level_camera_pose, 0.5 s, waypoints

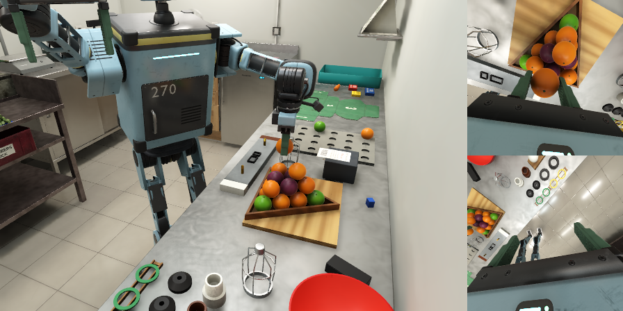R -273 91 545, 5 100 -7, -83 0 -56, 110. L 160 425 849, 0 100 0, -23 0 -97, 50. Base. Camera 608, 0 47 88, 100 0 0
R432523386505600493417500444110 L540606462500600500477500403050 B500500500

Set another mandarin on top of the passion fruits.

L540611462500600500477500403043
